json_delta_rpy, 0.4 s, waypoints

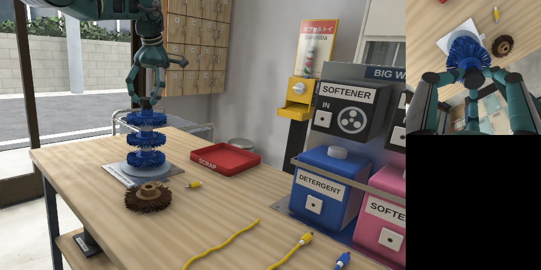R 599 173 218, -20 -11 -97, -84 -49 23, 39, tips 0 -27 151, 24 14 152, -25 14 152. Base. Camera 182 -497 366, 66 69 -30, 73 -68 7

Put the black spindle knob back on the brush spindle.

{"arm": {"position": {"x": 1.0, "y": 0.3, "z": 0.5}, "rotation": {"roll": -0.2, "pitch": 0.4, "yaw": 2.8}, "grip": 0.29, "thumb": {"thumb_x": 0.0, "thumb_y": -2.7, "thumb_z": 0.2}, "index": {"index_x": 2.0, "index_y": 1.6, "index_z": 0.5}, "middle": {"middle_x": -1.5, "middle_y": 0.3, "middle_z": 0.2}}, "base": {"forward": 0.1, "left": 0.0, "turn_left": 0.0}}
